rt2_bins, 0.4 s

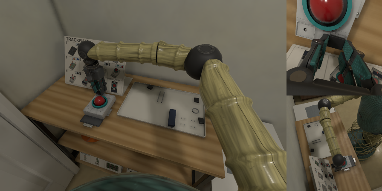R 599 424 869, 0 0 -100, 1 100 0, 33. Base. Camera 128 23 1374, 68 20 -70, 29 -96 0

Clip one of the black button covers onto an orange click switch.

0 128 128 119 128 128 128 199 128 128 128
